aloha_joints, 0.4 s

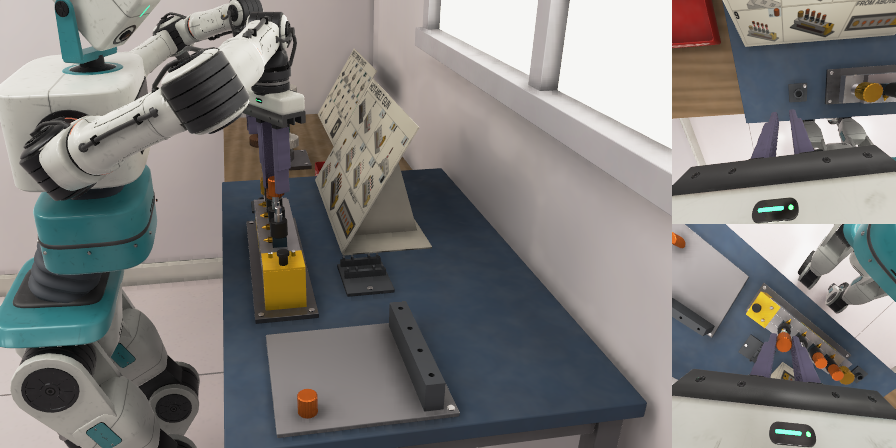R joints 122 37 -96 112 118 -93 -135, 371 -131 199, 1 -1 -100, -49 87 -1, 27. L joints 113 66 -88 121 -70 105 -119, 353 285 180, 0 0 -100, 7 -100 0, 21. Torso joints 333. Base. Camera 294 -1216 627, 15 89 -43, 99 -17 -1
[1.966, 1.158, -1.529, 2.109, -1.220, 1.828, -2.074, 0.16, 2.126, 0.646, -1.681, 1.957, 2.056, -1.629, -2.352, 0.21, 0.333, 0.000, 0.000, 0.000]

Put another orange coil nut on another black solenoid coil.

[1.967, 1.156, -1.528, 2.109, -1.218, 1.829, -2.072, 0.16, 2.084, 0.498, -1.664, 1.892, 2.044, -1.578, -2.431, 0.00, 0.333, 0.000, 0.000, 0.000]
